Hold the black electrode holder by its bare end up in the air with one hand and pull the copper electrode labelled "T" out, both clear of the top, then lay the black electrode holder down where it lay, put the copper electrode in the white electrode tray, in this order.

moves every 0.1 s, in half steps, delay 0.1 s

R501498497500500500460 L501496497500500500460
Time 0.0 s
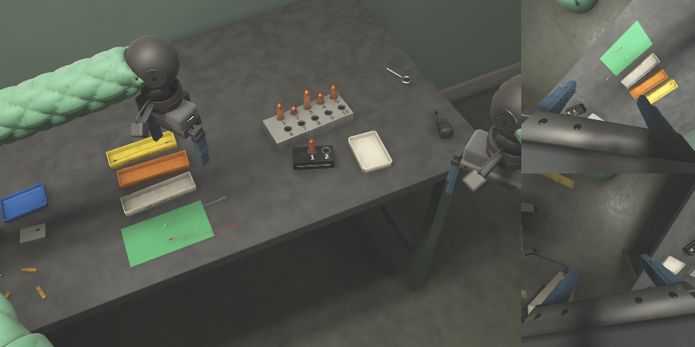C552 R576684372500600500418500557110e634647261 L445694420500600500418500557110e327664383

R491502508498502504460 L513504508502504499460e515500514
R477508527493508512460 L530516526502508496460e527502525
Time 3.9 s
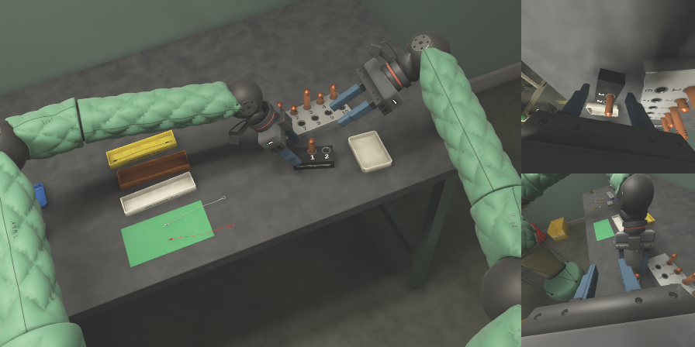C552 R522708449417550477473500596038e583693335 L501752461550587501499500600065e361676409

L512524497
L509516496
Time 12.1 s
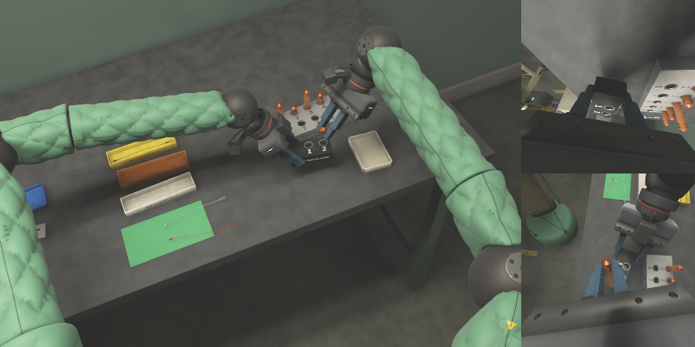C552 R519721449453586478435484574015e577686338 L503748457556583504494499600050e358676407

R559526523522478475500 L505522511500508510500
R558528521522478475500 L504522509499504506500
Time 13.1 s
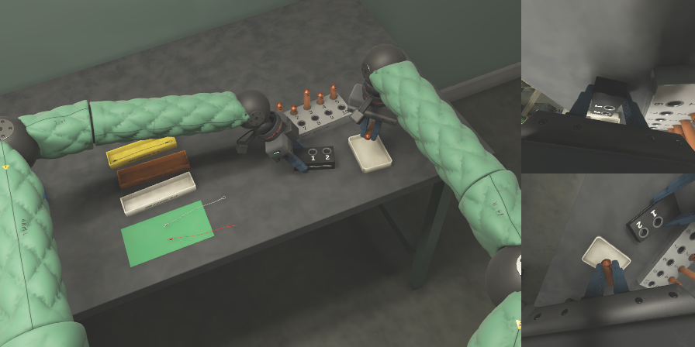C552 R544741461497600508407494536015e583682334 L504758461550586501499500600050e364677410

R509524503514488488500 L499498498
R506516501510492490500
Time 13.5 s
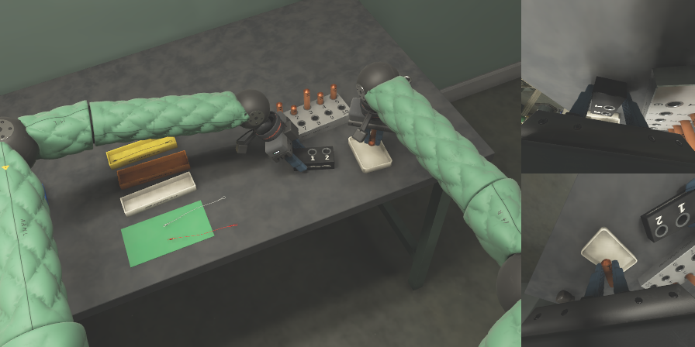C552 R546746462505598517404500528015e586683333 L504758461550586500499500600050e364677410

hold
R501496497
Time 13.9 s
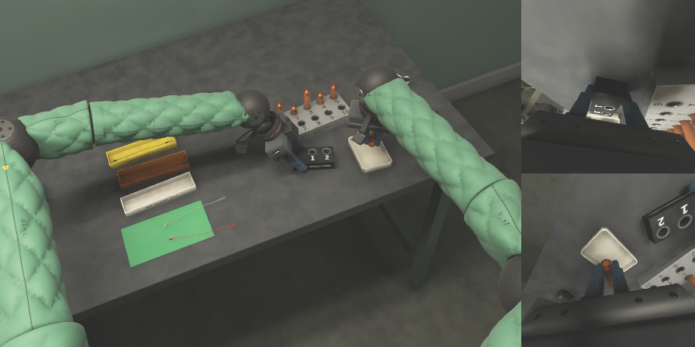C552 R546746462504598517404500528015e586683333 L504758461550586500499500600050e364677410

hold
hold
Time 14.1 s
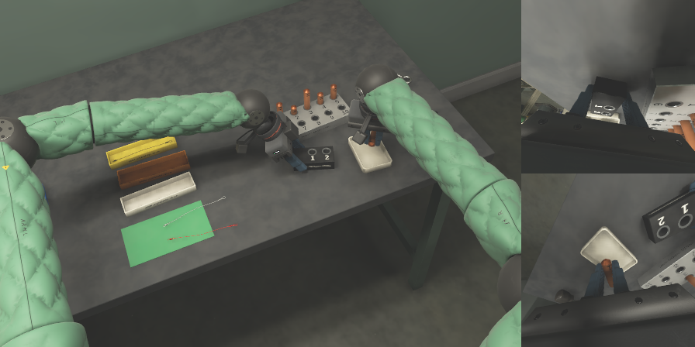C552 R546746462504598517404500528015e586683333 L504758461550586500499500600050e364677410

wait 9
L501496497500500500515
hold
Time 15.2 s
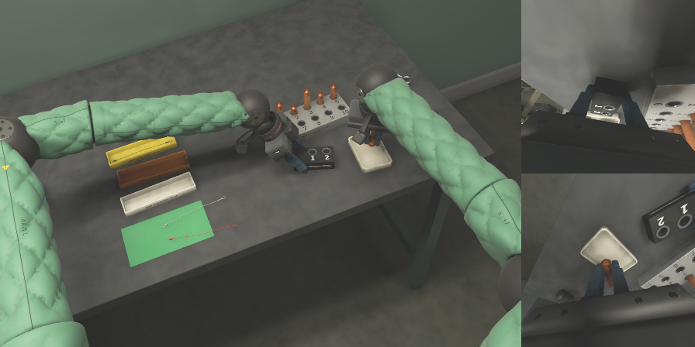C552 R546746462504598517404500528015e586683333 L504758461550587500499500600050e364677410

hold
hold
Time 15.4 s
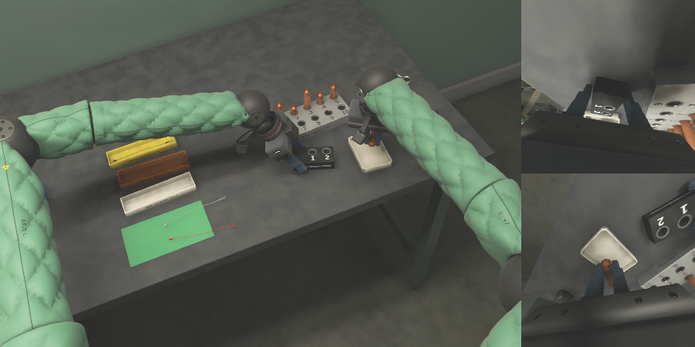C552 R546746462504598517404500528015e586683333 L504758461550586500499500600065e364677410

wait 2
R501502497 L496490498
R498512497 L488476496
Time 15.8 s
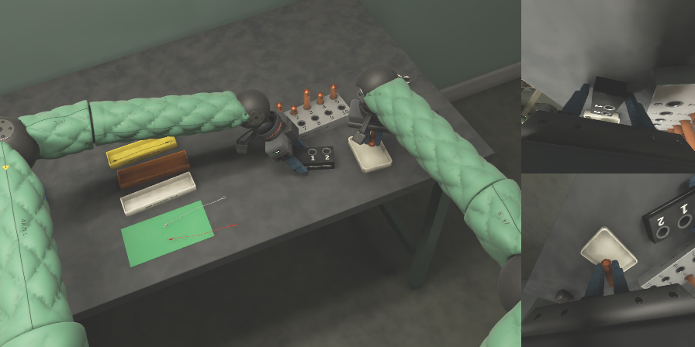C552 R546746462504598517404500528015e586684333 L504758461550586500499500600065e364677410

R498522497 L481456496
R498526497 L476440497
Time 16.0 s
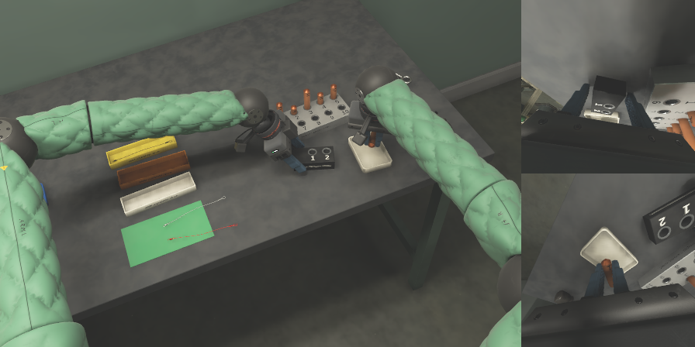C552 R546748462504599517404500528015e586685333 L502755461550586500499500600065e361676409

R501528497 L476424497e487486492
R501528497 L476410497e489478491
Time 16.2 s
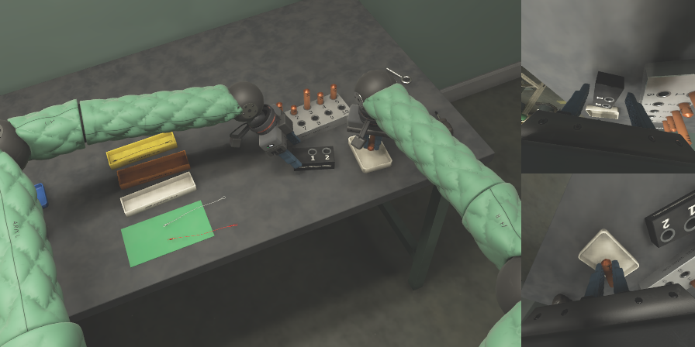C552 R546753463504599517404500528015e586687333 L499746461550586500499500600065e358675407

R501524497 L478404496e489480491
R499520496 L481408496e493484493
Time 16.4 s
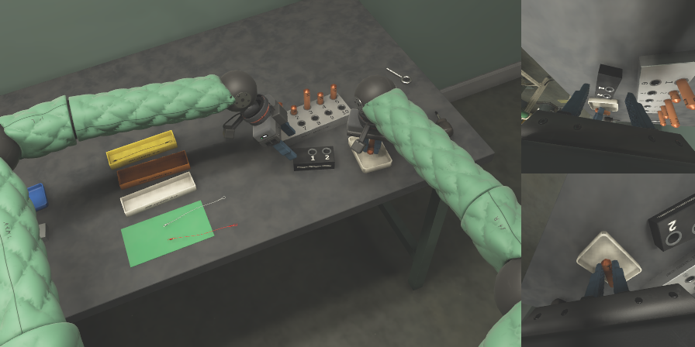C552 R546755463504599517404500528015e586689333 L497738461550586500499500600065e355672405

R499516496 L482416498e497486495
R501512497 L487430499e504488499
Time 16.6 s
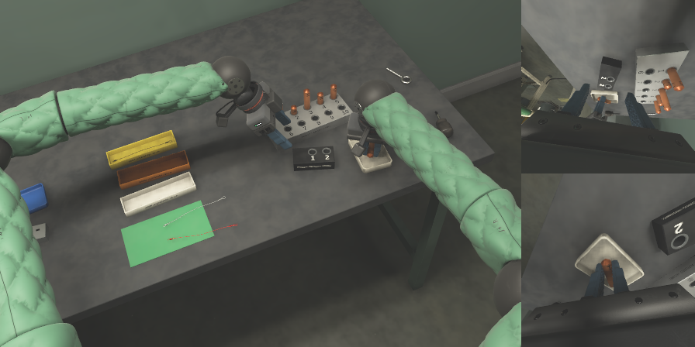C552 R546757462504598517404500528015e586690333 L495729461550586501499500600065e353670404

R502506499 L492448498
R501500497 L497474495
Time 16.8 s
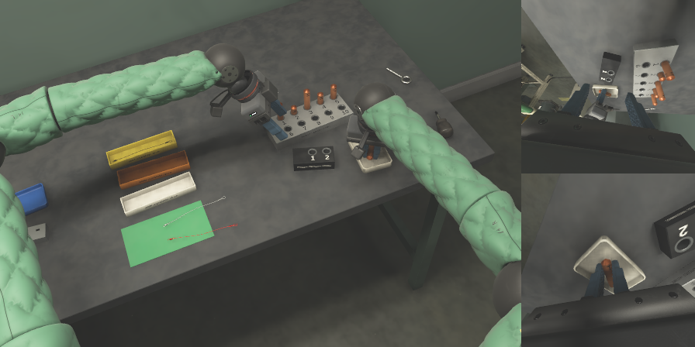C552 R546759462504599517404500528015e586691333 L494722461550586500499500600065e352669403

hold
hold
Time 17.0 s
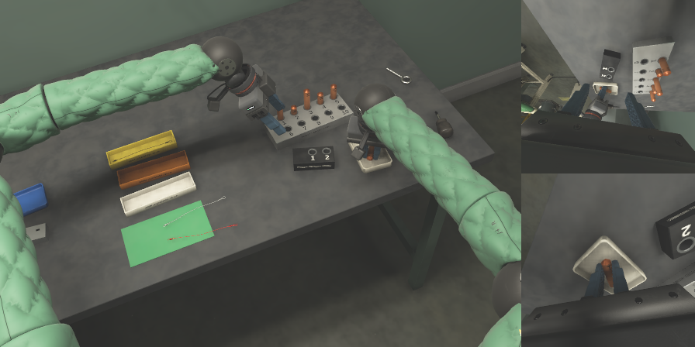C552 R546759462504598517404500528015e586691333 L493721461550586500499500600065e352669403

hold
R499498498500500500511
hold
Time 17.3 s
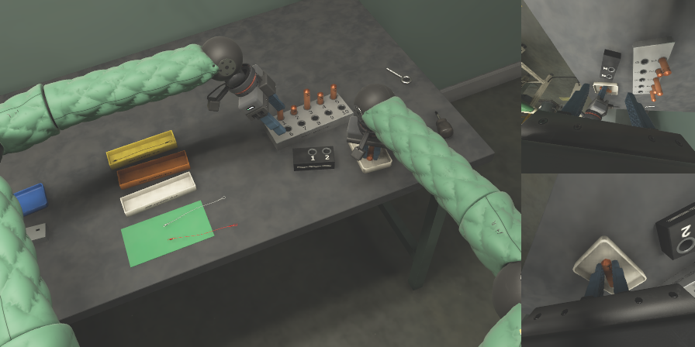C552 R546759463505599517404500528015e586691334 L493721460550586500499500600065e352669403

hold
hold
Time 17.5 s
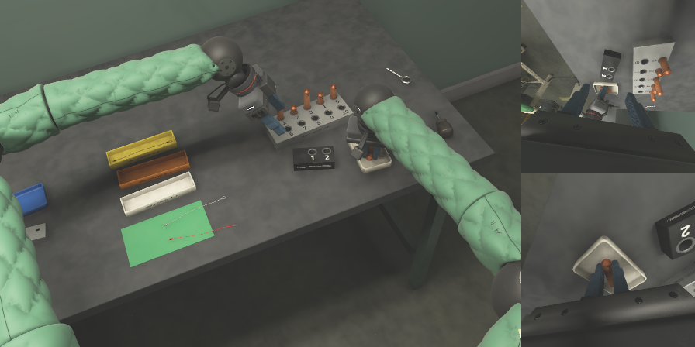C552 R546759463505599517404500528026e585691334 L493721460550586500499500600065e352669403

hold
hold
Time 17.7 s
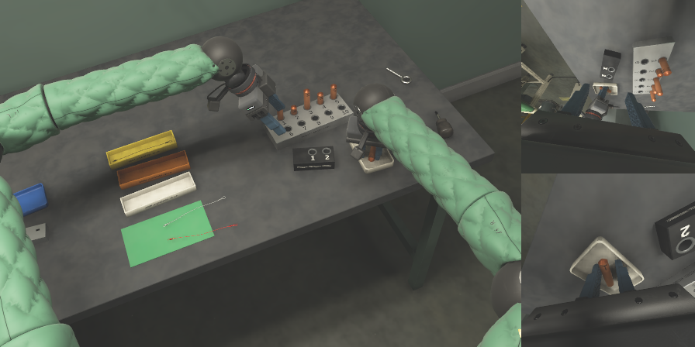C552 R546759463505599517404500528026e585691334 L493721461550586500499500600065e352669403

R501488497
R499468496
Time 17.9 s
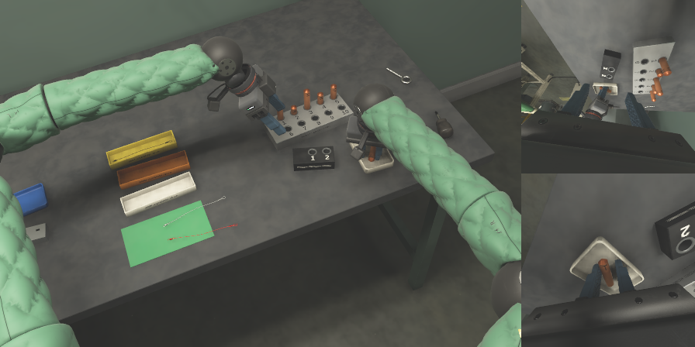C552 R546759463505599516404500528026e586691334 L493721461550586500499500600065e352669403

R500444493e486480507
R499422491
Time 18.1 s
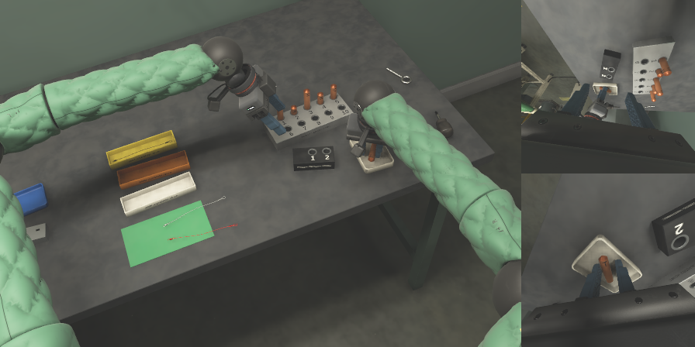C552 R546754462504599517404500528026e586687333 L493721461550587500499500600065e352669403

R497410488
R494406485
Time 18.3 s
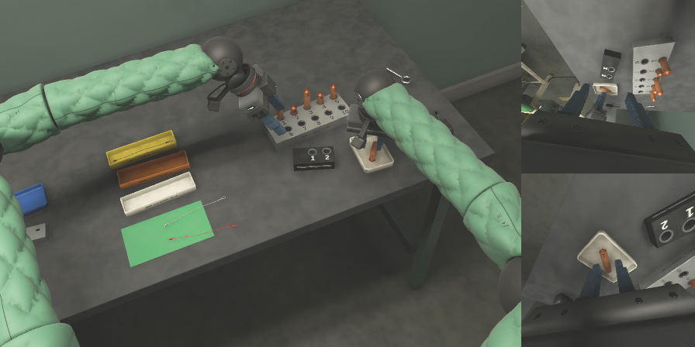C552 R545742461505598517404500528026e587683332 L493721460550586500499500600065e352669403

R495412482e488466503
R494424480e490466500
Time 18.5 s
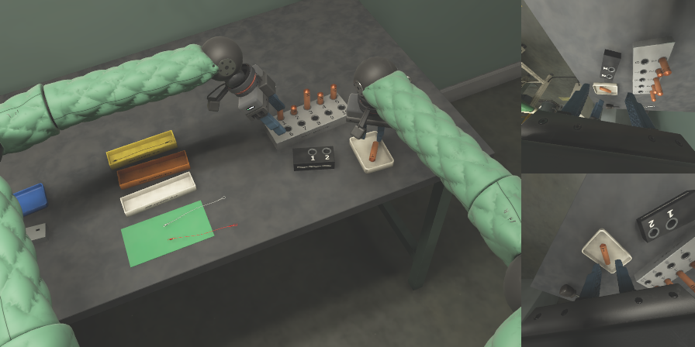C552 R544735460505598517404500527026e587678331 L493721460550586500499500600065e352669403

R496444483
R498472489
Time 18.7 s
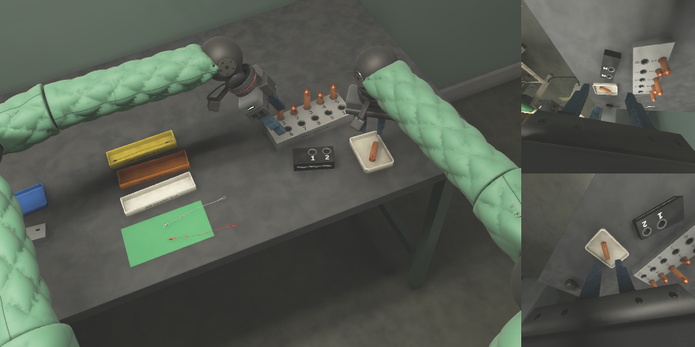C552 R544729458505598517404500528026e588674330 L493721460550586500499500600065e352669403

R499492496
hold
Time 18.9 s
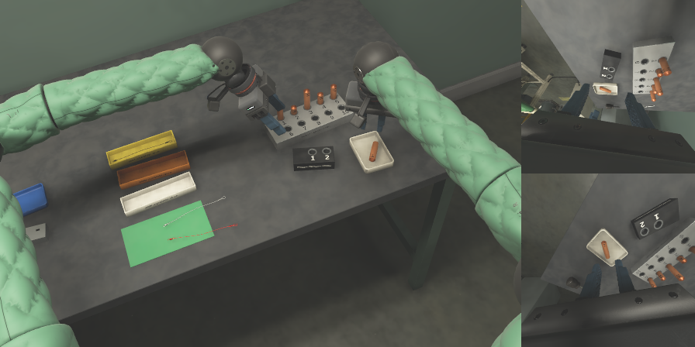C552 R544728458504598517404500528026e588673330 L493721460550586500499500600065e352669403

hold
hold
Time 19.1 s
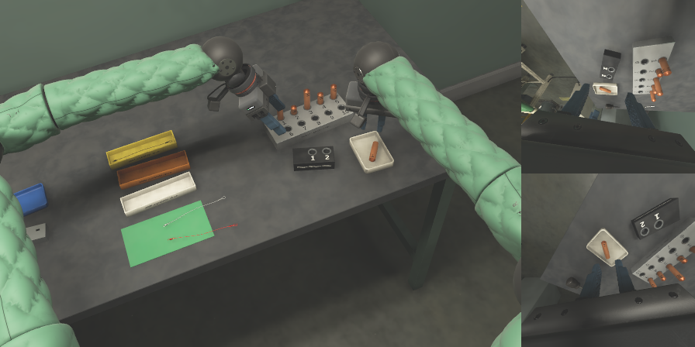C552 R544728458504599517404500528026e588673330 L493721461550587500499500600065e352669403

hold
hold
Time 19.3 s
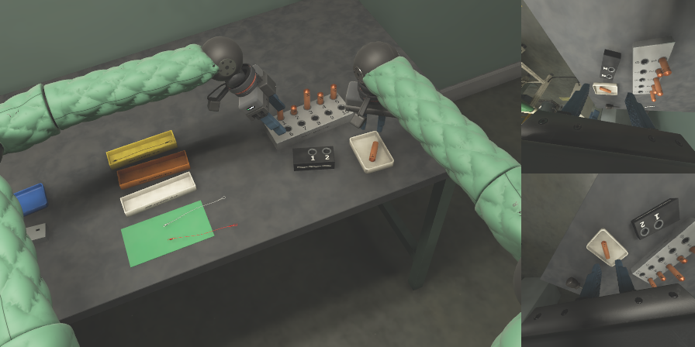C552 R544728458504599517404500528026e588673330 L493721460550586500499500600065e352669403

hold
hold
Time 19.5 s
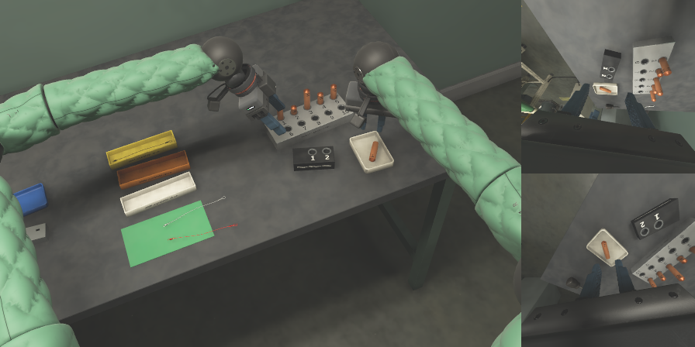C552 R544728458504599517404500528026e588673330 L493721460550586500499500600065e352669403

hold
L501496497
